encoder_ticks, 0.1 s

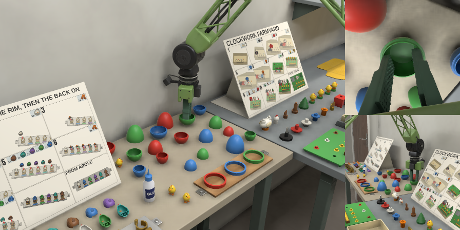R joints 13 43 100 0 37 -13, 861 -179 23, 0 0 -100, 0 -100 0, 27. Torso joints 555. Base. Camera 636 1064 699, 19 -86 -47, -97 -22 1
2192,2541,3183,2051,2466,1901,27,555,0,0,2048

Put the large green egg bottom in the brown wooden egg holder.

2192,2530,3181,2051,2479,1901,30,555,0,0,2048
